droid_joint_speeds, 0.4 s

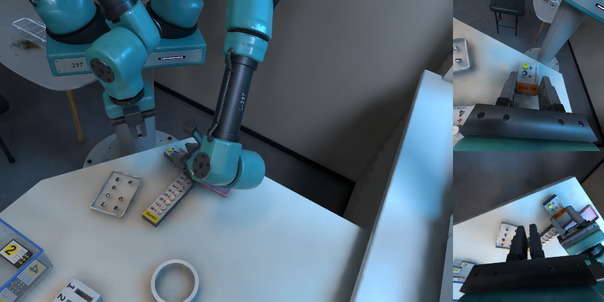R joints -23 41 118 -23 28 43, 537 -39 118, -1 15 -99, -2 99 15, 8. L joints -7 66 77 19 85 37, 566 62 32, -73 -43 -52, -51 86 0, 39. Camera 1083 -89 684, -59 30 -75, 31 94 13

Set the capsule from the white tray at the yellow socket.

[-0.23, -0.02, 0.28, -0.61, -0.02, -0.21, 1.00, 0.00, 0.00, 0.00, 0.00, 0.00, 0.00, 0.63]
